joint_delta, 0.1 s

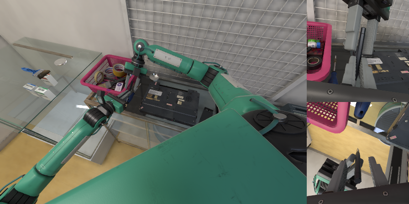R joints 59 37 -57 93 -79 91 66, 567 -120 172, -30 52 -80, -34 -84 -42, 40. L joints 34 26 -61 111 -152 23 14, 552 -93 152, 49 -85 -17, -86 -50 0, 9. Torso joints 814. Camera 121 -33 644, 52 -26 -81, -45 -89 0

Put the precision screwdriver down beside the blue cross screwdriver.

R519510511490519523495500 L500500500500500500500491
